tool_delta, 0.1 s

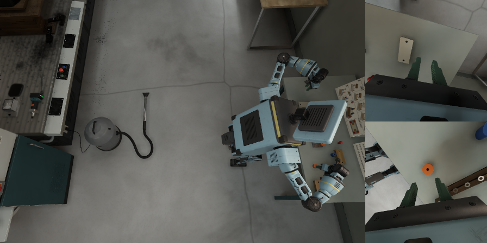R 1056 1704 225, -4 98 21, 94 11 -33, 45. L 1050 1625 903, 0 100 0, -3 0 100, 27. Base. Camera 1793, -2 94 35, 100 2 0

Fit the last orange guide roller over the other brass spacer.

R511498500499496496500 L500500500 B500500500
